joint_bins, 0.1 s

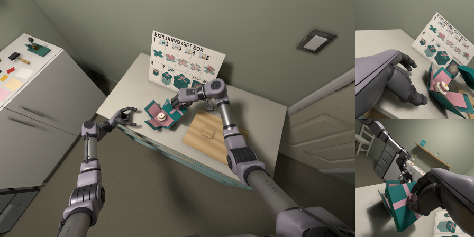R joints 28 6 62 -113 85 95, 546 -67 142, 3 43 -90, 17 89 43, 17, tips 15 31 124, 22 64 125, 5 61 125, -12 42 56, -28 39 51. L joints 22 15 59 86 -62 -8, 572 183 49, -8 -94 -34, -99 6 9, 78, tips 15 0 125, 25 -93 125, 5 -94 125, -11 -40 66, -27 -37 60. Torso joints 676. Base. Head -10 68. Camera 216 -10 804, 37 -7 -93, -17 -98 0

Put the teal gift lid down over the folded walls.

128 128 128 128 128 128 6 128 128 128 128 128 128 128 128 128 128 128 128 128 128 128 128 128 128 128 128 128 208 128 128 128 128 128 128 128 128 128 128 128 128 128 128 128 128 128 128 128 128 128
